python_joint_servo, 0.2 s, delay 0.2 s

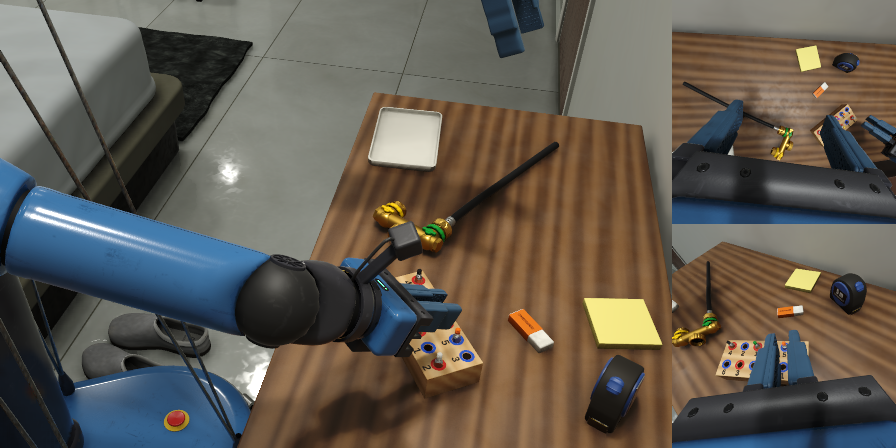R joints -8 0 72 61 -36 104, 542 -33 875, 61 60 -52, 70 -71 -1, 14. L joints 13 14 104 17 -95 162, 585 261 1060, 42 -21 -88, -22 -97 13, 94. Torso joints 820. Camera 551 -576 1437, -17 75 -64, 97 23 1
right.servo_j([-0.144, 0.002, 1.265, 1.062, -0.626, 1.815])
right.gripper.move(0.014)
left.servo_j([0.221, 0.241, 1.819, 0.301, -1.663, 2.820])
left.gripper.move(0.094)
torso.move(0.820)

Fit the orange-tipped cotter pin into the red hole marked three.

right.servo_j([-0.174, 0.048, 1.153, 1.132, -0.583, 1.724])
